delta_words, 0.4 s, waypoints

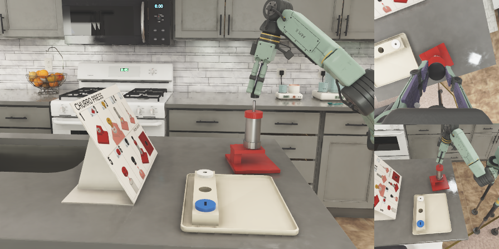R 227 128 1090, -20 98 8, 38 0 93, 37. Base. Camera 400, 0 23 97, 100 -1 0

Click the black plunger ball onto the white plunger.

R down 4 tipaway 0 close 9 B500500500
